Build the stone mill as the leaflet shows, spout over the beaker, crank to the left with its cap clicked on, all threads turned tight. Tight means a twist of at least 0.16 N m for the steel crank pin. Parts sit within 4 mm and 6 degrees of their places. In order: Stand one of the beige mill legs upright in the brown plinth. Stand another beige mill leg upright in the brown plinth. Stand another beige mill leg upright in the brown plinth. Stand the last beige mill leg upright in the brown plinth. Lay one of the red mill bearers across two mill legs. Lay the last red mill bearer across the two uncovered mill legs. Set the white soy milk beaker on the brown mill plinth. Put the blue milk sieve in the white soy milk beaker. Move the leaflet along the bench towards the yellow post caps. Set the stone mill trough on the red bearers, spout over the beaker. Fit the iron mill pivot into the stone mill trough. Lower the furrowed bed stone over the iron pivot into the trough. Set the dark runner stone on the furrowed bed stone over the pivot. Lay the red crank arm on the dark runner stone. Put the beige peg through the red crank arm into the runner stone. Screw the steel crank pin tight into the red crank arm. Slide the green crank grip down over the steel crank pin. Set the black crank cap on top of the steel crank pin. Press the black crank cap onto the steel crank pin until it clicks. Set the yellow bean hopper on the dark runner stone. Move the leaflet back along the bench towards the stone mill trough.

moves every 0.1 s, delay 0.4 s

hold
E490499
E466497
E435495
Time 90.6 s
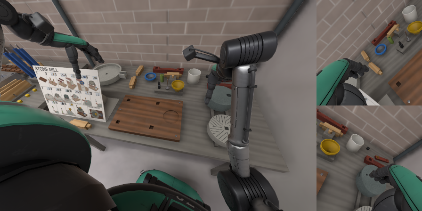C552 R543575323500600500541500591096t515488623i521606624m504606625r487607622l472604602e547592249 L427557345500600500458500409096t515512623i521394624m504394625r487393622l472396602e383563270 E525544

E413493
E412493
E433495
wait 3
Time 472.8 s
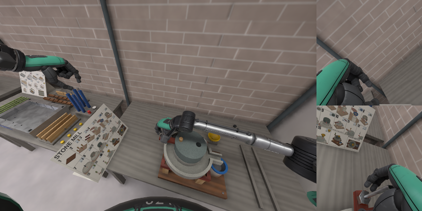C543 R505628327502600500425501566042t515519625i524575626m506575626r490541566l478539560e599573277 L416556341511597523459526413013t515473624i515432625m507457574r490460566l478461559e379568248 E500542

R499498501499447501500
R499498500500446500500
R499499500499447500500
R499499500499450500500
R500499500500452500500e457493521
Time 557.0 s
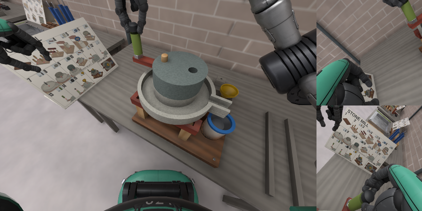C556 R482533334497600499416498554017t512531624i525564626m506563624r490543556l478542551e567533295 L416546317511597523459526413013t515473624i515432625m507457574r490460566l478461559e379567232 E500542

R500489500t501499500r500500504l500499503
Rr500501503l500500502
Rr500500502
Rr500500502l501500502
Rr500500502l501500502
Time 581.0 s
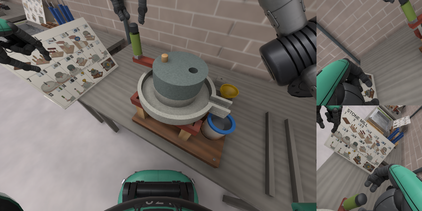C556 R482526334502600500416502554041t515520624i524577625m506574625r490541564l478539559e564528296 L416546317511597523459526413013t515473624i515432625m507457574r490460566l478461559e379567232 E500542

hold
hold
hold
R500505501
R500510500
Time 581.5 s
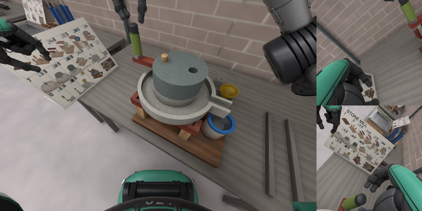C556 R482526334502600500416501554038t515521625i524573625m506573625r490540566l478539559e564527296 L416546317511597523459526413013t515473624i515432625m507457574r490460566l478461559e379567232 E500542

R500514500
R500513500
hold
hold
R500500500
hold
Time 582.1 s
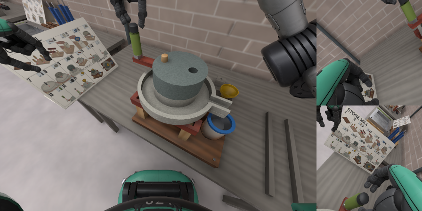C556 R482528334502600500416502554038t515521625i524573625m506573625r490540566l478539559e565529296 L416546317511597523459526413013t515473624i515432625m507457574r490460566l478461559e379567232 E500542

hold
Rt500506500i500496500m500495500
hold
Rt500506500i500496500m500495500
Rt500506499i500496500m500495499
Rt500506500i500496500m500495500
Ri500496500m500495500
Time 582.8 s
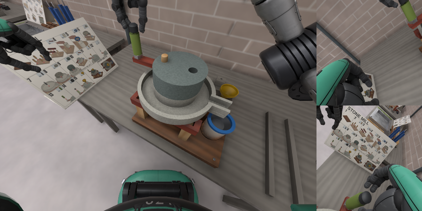C556 R482531335502600500416501554036t515521625i524573625m506573625r490540566l478539559e565530296 L416546317511597523459526413013t515473624i515432625m507457574r490460566l478461559e379567232 E500542

Rt500499500i500496500m500496500
Ri500496500m500495500
Ri500495500m501500500
Rt500508498i499498499m500498499
Rt501519495i499494498m500494497r500500498l501500498
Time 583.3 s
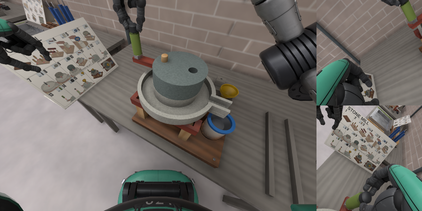C556 R482531335502600500416501554021t515530625i524566625m506564625r490540566l478539559e565530296 L416546317511597523459526413013t515473624i515432625m507457574r490460566l478461559e379567232 E500542

Rt502527491i498490496m499489495r500500497
Rt502520494i499491497m500491496l501500497
R500500500i498490497m500490496r500500497
Rt503520494r500500497l501500498
Rt503521493l500500498
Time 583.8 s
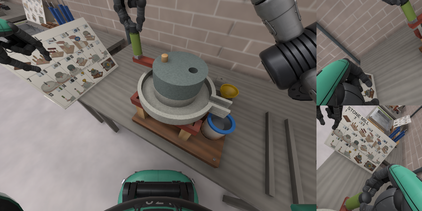C556 R482531335502600500416502554018t515529624i524563625m506562625r490540566l478539559e566530296 L416546317511597523459526413013t515473624i515432625m507457574r490460566l478461559e379567232 E500542

Rr500500497l500500498
Rt503522492i499489496m499489495l500500498
Rr500501497l500501498
R500499500t503523492i498488496l500501498
Rt503523491r500501498l500501498
R501497500t503524491r500501498
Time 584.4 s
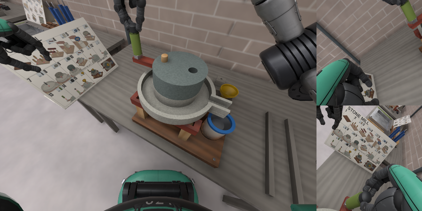C556 R482531335502600500416502554016t515532624i523564625m507562625r490540560l479539554e565530296 L416546317511597523459526413013t515473624i515432625m507457574r490460566l478461559e379567232 E500542

R501497499m500489495r500501499l500501499
R501496499t503525491i498487496m500488495l500501499
R501496499t503525490r500502499
Rt503526490
Rt503527489i498486495m499487494
R500498499
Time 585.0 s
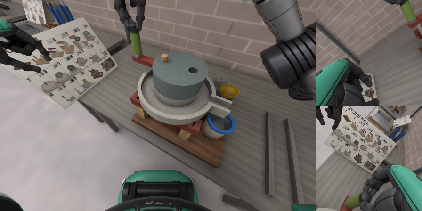C556 R482530335502600500416502554015t515532624i523564625m506562625r490541557l478541552e566530295 L416546317511597523459526413013t515473624i515432625m507457574r490460566l478461559e379567232 E500542

hold
hold
R500499500
R500501500
R501502501
R501503501
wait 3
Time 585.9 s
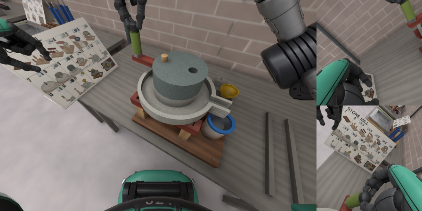C556 R483530335501600500416501554015t515532624i523563625m507561625r490543556l478542551e566530295 L416546317511597523459526413013t515473624i515432625m507457574r490460566l478461559e379567232 E500542

hold
Rt502520493i499489497m499490496
Rt501507498i500496499m500497499
Rt500499500i500501500m500501500
Rt500499500i499501500
Rt500498500i499502500m500501500
Rt500498500i499502500m500502500
Rt500493500i500505500m500506500r500499501l500499501
Rt500489500i500512499m500512499r500499502
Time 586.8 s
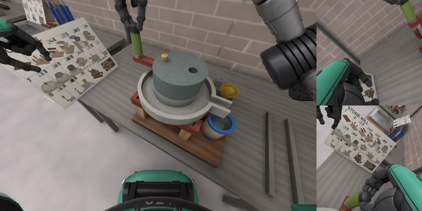C556 R483531335502600500416502554018t515531624i524565626m506563626r490543556l478542551e566530295 L416546317511597523459526413013t515473624i515432625m507457574r490460566l478461559e379567232 E500542

Rt500485500i500516499m500516499r500498506l501498505
Rt500483500i500517500m500517500r500499504l501499504
Rt500482500i500517500m500517500r500497505l501498504
Rt500481500i500516500m500517500r500498503l501499503
Rt500481499i500514500m500517500r500499503
Rt500484498i500510500m500515500
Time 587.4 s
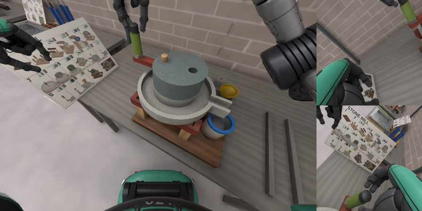C556 R483531335502600500416502554041t515520624i524577625m506575625r490542558l478540552e566531295 L416546317511597523459526413013t515473624i515432625m507457574r490460566l478461559e379567232 E500542

Rm500510500r500500502l500500502
Ri500504499r500500502
hold
Rr500501501
hold
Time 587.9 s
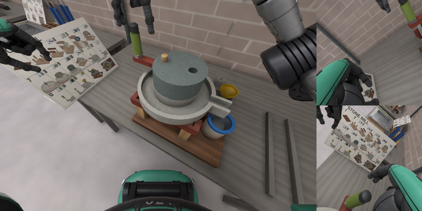C556 R483531335502600500416502554095t515492624i524602625m507601625r491539564l479539558e566530295 L416546317511597523459526413013t515473624i515432625m507457574r490460566l478461559e379567232 E500542

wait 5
R500499500
hold
R500497500
R501489500
R505479499
R519474500
R536476501
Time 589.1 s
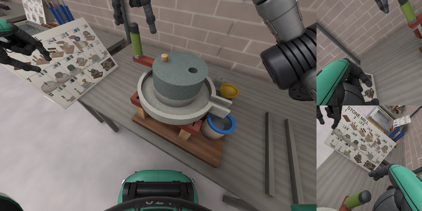C556 R483531335502600500416502554096t515488623i524606624m507606625r491540566l479539559e566530295 L416546317511597523459526413013t515473624i515432625m507457574r490460566l478461559e379567232 E500542

R550483503500499500500
R555491502
R557498503
R557502503e537508487
R557506503e537509484
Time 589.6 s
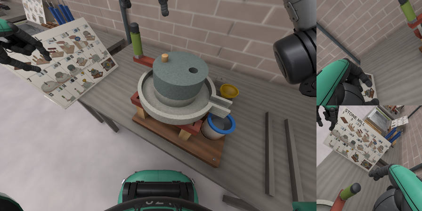C556 R492521336502600500416501554096t515488623i524606624m507606625r491540566l479539559e568526295 L416546317512597523459526413013t515473624i515432625m507457574r490460566l478461559e379567232 E500542

R556509502500499500500
R555513502
R555517502
R553521503499499499500
R552524503
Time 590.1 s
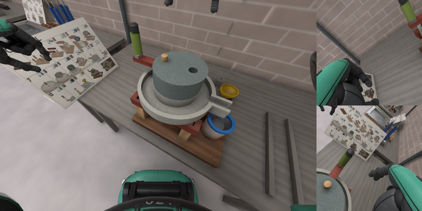C556 R521521337501600500415501553096t515488623i524606624m507606625r491540566l479539559e586530289 L416546317512597523459526413013t515473624i515432625m507457574r490460566l478461559e379567232 E500542

R550528502
R548530502
R545534502500499500500
R542537502e522512472
R540540502
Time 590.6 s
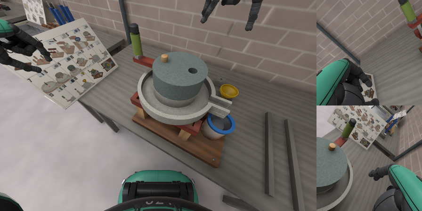C556 R548531338501600499414502552096t515488623i524606624m507606625r491540566l479539559e601538279 L416547317512597523459526413013t515473624i515432625m507457574r490460566l478461559e379567232 E500542

R537543502
R533545502500499500500
R530548501
R527550501
R524551501
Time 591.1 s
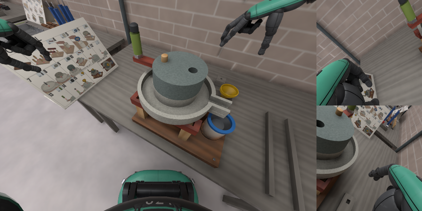C556 R569550339501600499414501551096t515488623i524606624m507606625r491540566l479539559e613545265 L416546317512597523459526413013t515473624i515432625m507457574r490460566l478461559e379567232 E500542

R520550501500499499500
R516547500
R512541500e502505491
R509532500
R505518500
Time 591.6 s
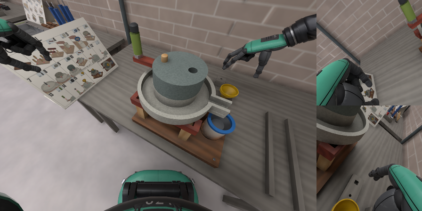C556 R583575339500600498413501550096t515488623i524606624m507606625r491540566l479539559e618551254 L416546317511597523459526413013t515473624i515432625m507457574r490460566l478461559e379567232 E500542

hold
hold
R500499500
hold
hold
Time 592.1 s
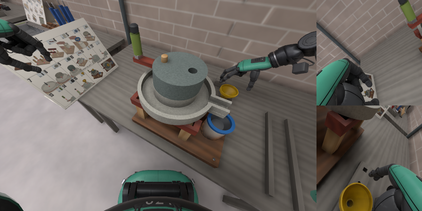C556 R588591339501600498413502549096t515488623i524606624m507606625r491540566l479539559e618554250 L416546317511597523459526413013t515473624i515432625m507457574r490460566l478461559e379567232 E500542

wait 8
R500513500
R500525500
R500529500
R500522500
R500513500
hold
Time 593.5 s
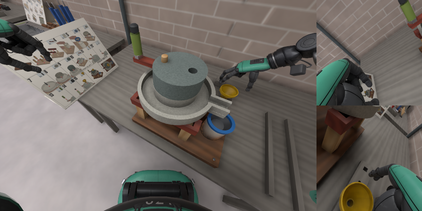C556 R588594340501600499413502549096t515488623i524606624m507606625r491540566l479539559e618555249 L416546317511597523459526413013t515473624i515432625m507457574r490460566l478461559e379567233 E500542

hold
hold
hold
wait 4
Rt500511502i500495501m500495500
hold
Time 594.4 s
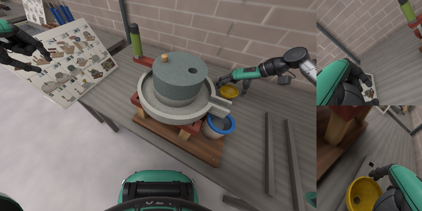C556 R588602340501600499413502549096t515488623i524606624m507606625r491540566l479539559e617557249 L416546317511597523459526413013t515473624i515432625m507457574r490460566l478461559e379567232 E500542

Ri500495501m500495500
Rt500505500i500495500m500495500
Rt500504500i500495500m500495500
Ri500496500m500495500
Rt499500500i500501500m500495500
Ri500501500m500495500
Rt500501500i500499500m500499500
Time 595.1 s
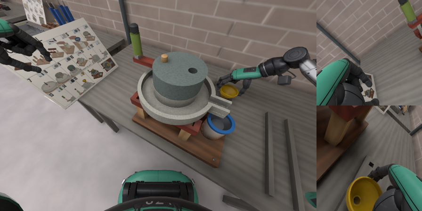C556 R588602340501600499413502549084t515499625i524598626m507599625r491540566l479539559e618557249 L416546317511597523459526413013t515473624i515432625m507457574r490460566l478461559e379567232 E500542

Rt501509500i500496500m500498500r499500499l500501500
Rt501516501i500493501m500495500r499500497l500501498
Rt501520500i500491501m500492500l501500497
R500495500t501518500m500491500r500500497l501500497
R500484499500500501500t501518500i499489501m500489500r500500497l501501498
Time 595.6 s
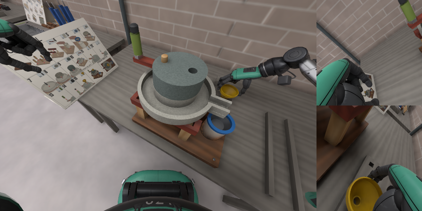C556 R588602340501600499413502549082t515499624i524597625m506595625r491540566l479539559e617557249 L416546317511597523459526413013t515473624i515432625m507457574r490460566l478461559e379567232 E500542

R499470499l501500498
R497457498t500518500r500500497l500500498
R493448497l500500498
R489443495
R486442494r500501497l500501498
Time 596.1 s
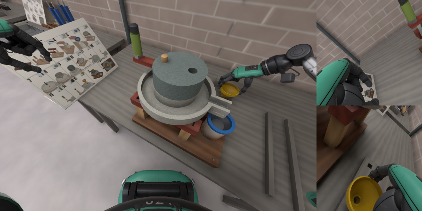C556 R588598339500600499413501549078t515502625i524596625m506595625r490540562l479540556e618557249 L416546317511597523459526413013t515473624i515432625m507457574r490460566l478461559e379567232 E500542

R483442493e500485510
R480443491500499500500
R477445489r500501499l500501499
R473448488
R469450487
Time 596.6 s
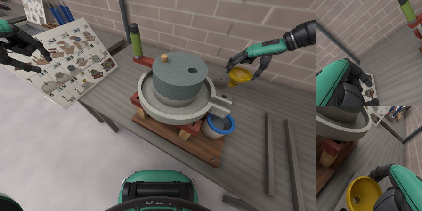C556 R583572338501600499413501549078t515502625i524595625m506594625r490540558l478540553e619551251 L416546317511597523459526413013t515473624i515432625m507457574r490460566l478461559e379567232 E500542

R465453485r500501499l500501499
R461457483
R457463481
R454468480
R451474479
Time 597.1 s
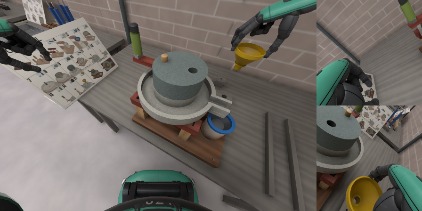C556 R570545332501600499413502549078t515502625i524595625m506594625r490541557l478541552e616545259 L416546317511597523459526413013t515473624i515432625m507457574r490460566l478461559e379567232 E500542

R448481477
R447489477
R449497477
R454504480e487497513
R462508483
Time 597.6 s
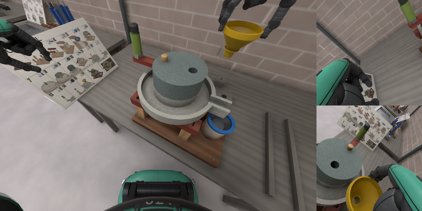C556 R548528323502600499413502549078t515502625i524595625m506594625r490542556l478542551e610540270 L416546317511597523459526413013t515473624i515432625m507457574r490460566l478461559e379567232 E500542

R474508488
R488504494
hold
hold
R500500500
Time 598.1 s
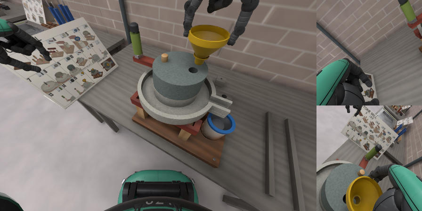C556 R525528312502600500413502549078t515502625i524595625m506594625r490542556l478542551e602537278 L416546317511597523459526413013t515473624i515432625m507457574r490460566l478461559e379567232 E500542

R500502500
R500504499
R501505499
R502506500501500500500
R501506500
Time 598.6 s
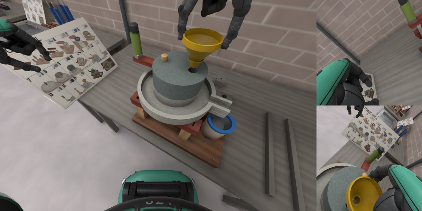C556 R523529312501600500413501549078t515502625i524595625m506594625r490542556l478542551e601538279 L416546317511597523459526413013t515473624i515432625m507457574r490460566l478461559e379567232 E500542

R501506500
R500505499
R500506500
R500506500
R500506500
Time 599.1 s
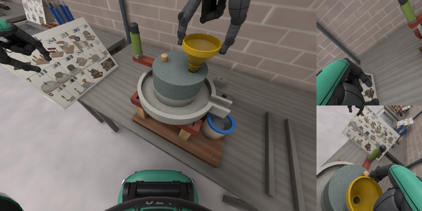C556 R523532312501600500413501549078t515502625i524595625m506594625r490542556l478542551e602539278 L416546317511597523459526413013t515473624i515432625m507457574r490460566l478461559e379567232 E500542

R500505500
R500505500
R500506499
R500506499
R500505500
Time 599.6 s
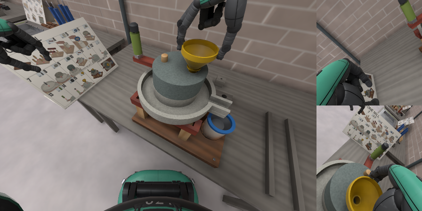C556 R524535312501600500413501549078t515502625i524595625m506594625r490542556l478542551e603541276 L416546317511597523459526413013t515473624i515432625m507457574r490460566l478461559e379567232 E500542

hold
hold
hold
hold
Lt500505501i500494501m499500504
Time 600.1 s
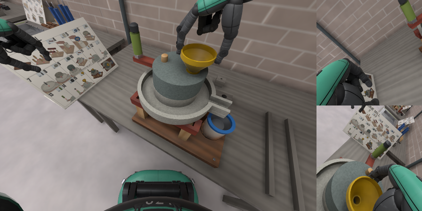C556 R524538311501600500413501549078t515502625i524595625m506594625r490542556l478542551e604543275 L416546317511597523459526413013t515473624i515432625m507457574r490460566l478461559e379567232 E500542

Lt500516503i500482502m499496521
Lt500529502i506470501m498476542
Lt500532498i506472498m499446545
Lt500524496i506479496m500447529
Li505489497m502460510
Lm502481501
Lm501491500
